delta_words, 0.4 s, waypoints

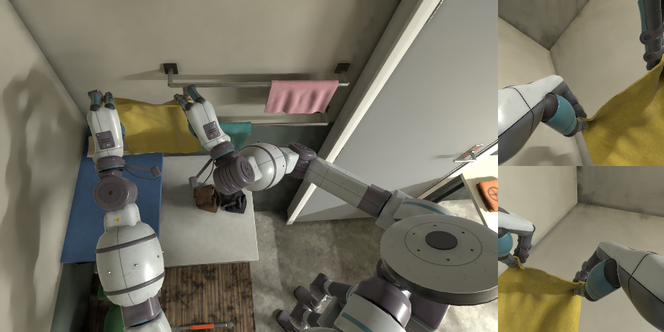R -126 623 546, -51 24 83, -12 -97 21, 0, tips 20 46 154, 33 60 154, 6 62 155. L -319 625 528, -30 24 92, 8 97 -23, 0, tips 20 -44 154, 27 -63 155, 6 -61 153. Base. Camera 2227, 7 87 48, 100 -8 0

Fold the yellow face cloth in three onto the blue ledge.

R left 57 down 33 away 3 tipaway 1t505531487i495484492m501490495 L left 57 down 33 away 3 cw 1t504470489i502521491m501507497 B499500500
